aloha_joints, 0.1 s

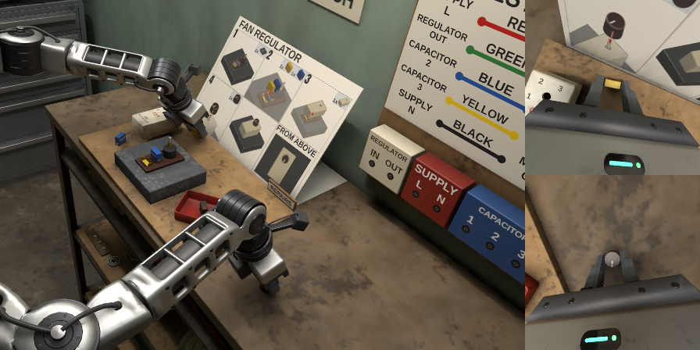R joints 68 46 -59 71 -116 77 17, 612 -346 28, 38 1 -93, 4 -100 0, 27. L joints 86 8 -89 44 -120 71 61, 691 125 41, 48 17 -86, 33 -94 -1, 32. Torso joints 355. Camera 236 -784 707, 47 63 -61, 85 -51 13
[1.493, 0.133, -1.552, 0.762, -2.097, 1.236, 1.059, 0.29, 1.185, 0.803, -1.031, 1.233, -2.023, 1.343, 0.298, 0.25, 0.355]

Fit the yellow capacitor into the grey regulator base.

[1.493, 0.133, -1.552, 0.762, -2.096, 1.237, 1.059, 0.00, 1.185, 0.803, -1.031, 1.234, -2.023, 1.343, 0.298, 0.16, 0.355]
